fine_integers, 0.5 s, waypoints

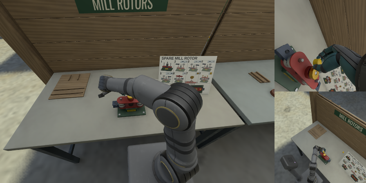R 455 192 172, -2 -37 -93, 100 -1 -2, 17, tips 13 24 105, 18 54 105, 3 53 106. Base. Head -6 49. Camera 17 152 669, 66 -7 -75, -10 -100 0
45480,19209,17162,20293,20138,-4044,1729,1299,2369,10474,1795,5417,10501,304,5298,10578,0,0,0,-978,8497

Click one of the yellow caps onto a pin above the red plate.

43784,21844,15217,20144,20339,-3924,229,1300,3179,10271,1744,4941,10380,371,4889,10458,6,0,0,-1005,8487
